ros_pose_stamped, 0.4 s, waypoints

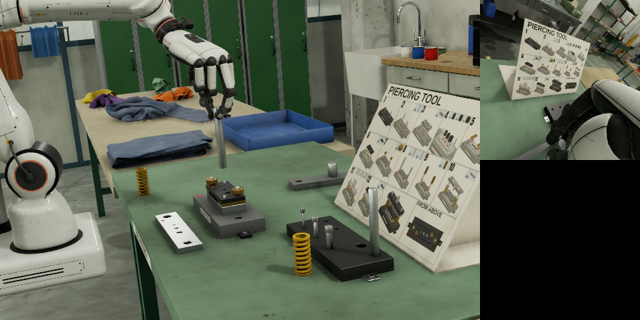R 474 -150 240, 5 -6 -100, 60 -80 8, 5, tips 21 53 176, 34 76 178, 8 81 178, -15 61 80, -31 59 73. Base. Camera 129 -1501 469, 27 93 -24, 95 -30 -9
pose: {position: {x: 0.4740, y: -0.1504, z: 0.2401}, orientation: {x: 0.948, y: 0.316, z: 0.015, w: 0.038}}
gripper: {position: 0.0050}
thumb: {thumb_x: 0.0213, thumb_y: 0.0525, thumb_z: 0.1759}
index: {index_x: 0.0337, index_y: 0.0765, index_z: 0.1776}
middle: {middle_x: 0.0082, middle_y: 0.0812, middle_z: 0.1776}
ring: {ring_x: -0.0147, ring_y: 0.0614, ring_z: 0.0798}
little: {little_x: -0.0312, little_y: 0.0591, little_z: 0.0725}
base: {forward: 0.0000, left: 0.0000, turn_left: 0.000}

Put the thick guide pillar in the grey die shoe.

pose: {position: {x: 0.4579, y: -0.1071, z: 0.1840}, orientation: {x: 0.953, y: 0.303, z: 0.010, w: 0.028}}
gripper: {position: 0.0000}
thumb: {thumb_x: 0.0231, thumb_y: 0.0713, thumb_z: 0.1697}
index: {index_x: 0.0313, index_y: 0.0673, index_z: 0.1739}
middle: {middle_x: 0.0078, middle_y: 0.0712, middle_z: 0.1728}
ring: {ring_x: -0.0147, ring_y: 0.0612, ring_z: 0.0798}
little: {little_x: -0.0304, little_y: 0.0589, little_z: 0.0730}
base: {forward: -0.0001, left: 0.0000, turn_left: 0.000}
